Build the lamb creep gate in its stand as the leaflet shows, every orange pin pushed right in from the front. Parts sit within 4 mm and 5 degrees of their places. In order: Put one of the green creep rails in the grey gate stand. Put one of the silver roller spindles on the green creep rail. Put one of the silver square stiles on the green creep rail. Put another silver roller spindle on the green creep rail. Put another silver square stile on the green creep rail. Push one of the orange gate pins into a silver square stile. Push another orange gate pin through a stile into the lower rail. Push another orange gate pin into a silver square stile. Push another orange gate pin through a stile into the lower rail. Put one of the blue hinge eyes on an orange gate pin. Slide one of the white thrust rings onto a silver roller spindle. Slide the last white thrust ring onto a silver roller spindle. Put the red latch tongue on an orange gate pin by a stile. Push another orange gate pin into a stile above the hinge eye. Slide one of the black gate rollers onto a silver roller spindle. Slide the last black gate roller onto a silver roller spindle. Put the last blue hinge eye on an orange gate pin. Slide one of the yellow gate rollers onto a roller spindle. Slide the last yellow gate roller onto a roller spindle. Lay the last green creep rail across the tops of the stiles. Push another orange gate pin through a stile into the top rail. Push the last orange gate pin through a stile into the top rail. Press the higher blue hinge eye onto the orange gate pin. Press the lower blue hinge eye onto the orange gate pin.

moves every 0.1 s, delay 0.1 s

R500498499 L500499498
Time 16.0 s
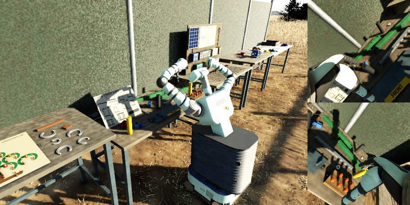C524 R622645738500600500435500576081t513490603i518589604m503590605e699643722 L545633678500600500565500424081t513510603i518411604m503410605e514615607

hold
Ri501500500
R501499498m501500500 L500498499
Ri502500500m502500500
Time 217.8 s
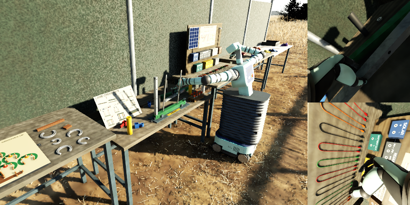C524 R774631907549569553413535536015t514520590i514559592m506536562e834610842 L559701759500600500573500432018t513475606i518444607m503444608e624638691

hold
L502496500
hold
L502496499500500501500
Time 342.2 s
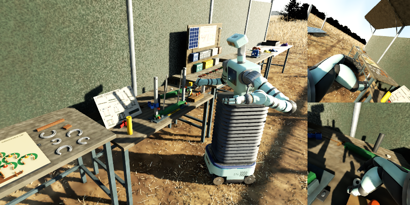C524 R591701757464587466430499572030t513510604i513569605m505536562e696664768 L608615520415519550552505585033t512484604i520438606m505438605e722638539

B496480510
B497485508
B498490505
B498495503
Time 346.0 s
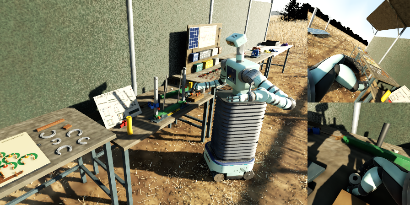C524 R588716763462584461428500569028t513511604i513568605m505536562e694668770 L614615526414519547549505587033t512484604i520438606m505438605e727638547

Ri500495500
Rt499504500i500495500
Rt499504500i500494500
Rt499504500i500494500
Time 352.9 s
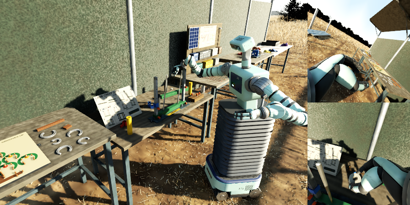C524 R543622684456582464437501578017t513518604i513558606m505537556e619630725 L604615470413519546548505588033t512484604i520438606m505438605e717638492

hold
hold
hold
hold
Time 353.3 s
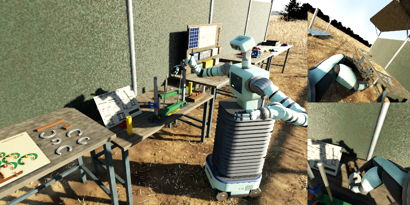C524 R543622684456582464437501578017t513518604i513558606m505537556e619630725 L604615470414519546548505588033t512484604i520438606m505438605e717638492

R495492494500501500500
R488485486500502500500
R480478478499502501500
R476474473499503501500t501506499i500493498
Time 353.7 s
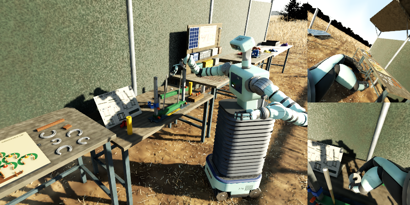C524 R537616678455582464439501579017t513518604i513558606m505537556e611626719 L604615470413519546548505588033t512484604i520438606m505438605e717638492

R480476477t501507499
R486482484500502501500t501508499i501492498m500500499
R494490492t501509498i502491498m500500498
R499495498t501510498i502490498
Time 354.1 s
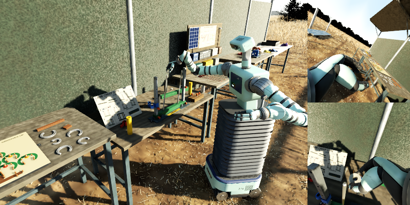C524 R530609670454582466441501581017t514518604i513558605m505537555e603619711 L603616470414519546548505588033t512484604i520438606m505438605e717638492

Rt501509498i501491498m500500498
Rt500506499i500494499
R501500500t500504499i500495499m500500501
R498501494501500499500
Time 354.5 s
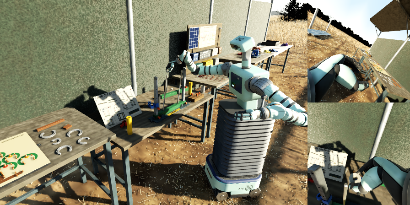C524 R530609670453582466441501581017t514518604i512558605m505537554e603620711 L604615470414519546548505588033t512484604i520438606m505438605e717638492

R495503489502500499500m500500502
R495505489501500499500m500500502
R498506493501500499500
R500505498
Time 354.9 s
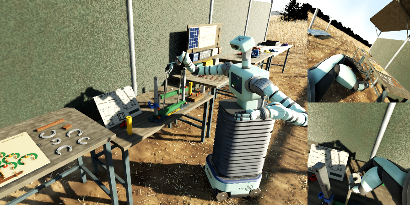C524 R527612666455583468441500581017t514518604i512558605m505537556e600620707 L603616470414519546548505588033t512484604i520438606m505438605e717638492

R501505500
R501505501
R501505501
R501505501
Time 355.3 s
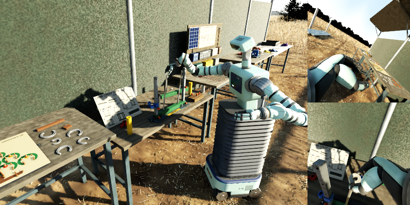C524 R527615666455583468441500581017t514518604i512558605m505537556e601622707 L604615470414519546548505588033t512484604i520438606m505438605e717638492

R501505501
R502503501
hold
hold
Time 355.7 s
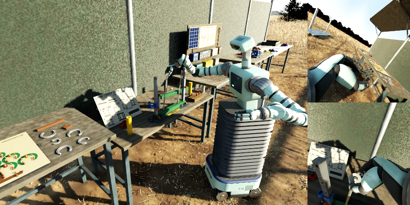C524 R527617666455583468441500581017t514518604i512558605m505537556e601623707 L604615470414519546548505588033t512484604i520438606m505438605e717638492

hold
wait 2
R501498501
hold
hold
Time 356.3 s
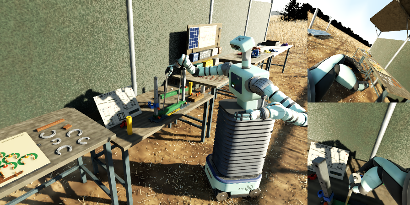C524 R527616666455583468441500581017t514518604i512558605m505537556e601623707 L604615470414519546548505588033t512484604i520438606m505438605e717638492

hold
R498511501501500499500
R494525501502500499500
R491531501
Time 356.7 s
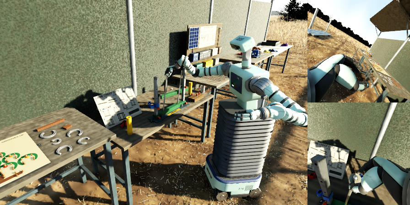C524 R526622666456584469441499581017t514518604i512558605m505537556e602625707 L604615470414519546548505588033t512484604i520438606m505438605e717638492

R490534500501500500500
R492536500t499505500
R494538501
R496542501
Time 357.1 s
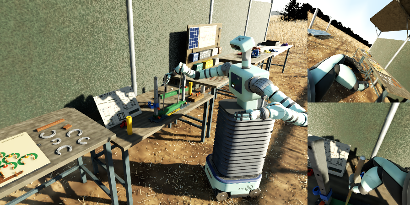C524 R522639666456585470441498581017t513518605i512558605m505537556e604633707 L603615470414519546548505588033t512484604i520438606m505438605e717638492

R498544501
R500545501
R500545501
R499545500
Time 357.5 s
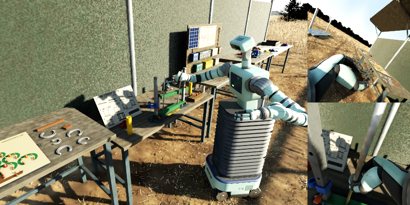C524 R521660666456585470441498581017t512518605i512558605m505537556e609642707 L604615470414519546548505588033t512484604i520438606m505438605e717638492

R499545500e508514498
R499544501t501506499i501494499e507512498
R499544501t501507499i501493499e506513495
R500545501t501508498i501492498m500500499e506513493
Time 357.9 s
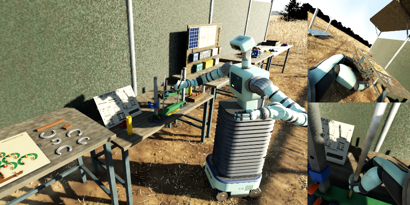C524 R520681665456585470441498581017t512518605i512558605m505537556e612648705 L604615470414519546548505588033t512484604i520438606m505438605e717638492

R499544501t501509498i501491498m500500498e504512491
R500542500t501510498i502490498e503511490
R500537501t501511498m500500498
R500525501
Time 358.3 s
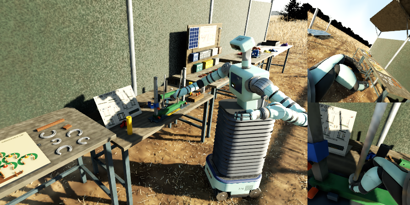C524 R519700665456585470441498581016t513518604i513557606m505537554e614653701 L604615470414519546548505588033t512484604i520438606m505438605e717638492

R501513501t501509499i501491498m500501498
Rt501506499i500494498m500500499
R501500501t501505499i500495499m500500501
Rm500499503
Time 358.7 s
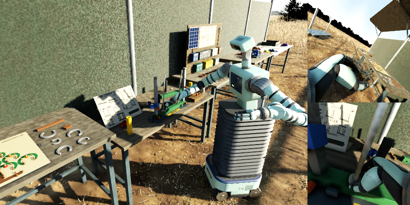C524 R519704666456585470441498581017t513518605i513558605m506537553e614654700 L604615470414519546548505588033t512484604i520438606m505438605e717638492

hold
Rm500500502
hold
Li500498500
Lt500506501i498492501m500508496
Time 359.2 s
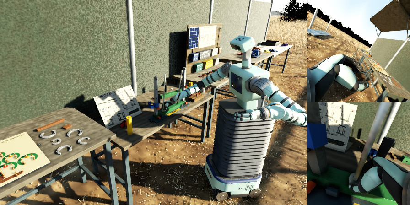C524 R519704666456585470441498581017t513518604i513558606m506537556e614654700 L604615470414519546548505588033t512484604i520438606m505438605e717638492

Lt500516501i496482501m499519483
Lt501523499i496479499m500524467
Lt501521498i495482497m501516464
Li496490497
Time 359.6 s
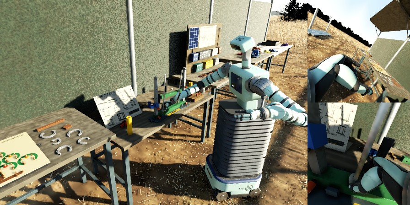C524 R519704666456585470441498581017t513518604i513558606m506537556e614654700 L604615470414519546548505588053t513505605i516416605m505463574e717638492

Lm500502491
Lm500500496
hold
Rt500504500i500496499 Lt500493501i500508501
Rt500501500i500499500 L500495501t500487501i500513501
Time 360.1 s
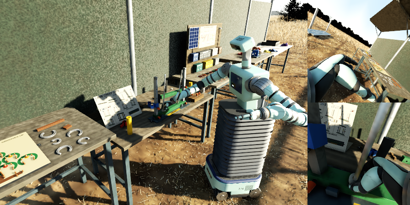C524 R519704666456585470441498581017t513518604i513558606m506537556e614654700 L604615470414519546548505588060t513510603i513412604m505464562e717638492

Rt500499500i500501500 L499492500501500500500t500485501i500516501
Rt500499500i500501500 L497489499502499500500t500488500i500508500
Rt500498500i500502500 L496487499502499499500t500495500i500507500
Rt500497500i500503500 L495486498502499499500i500502500
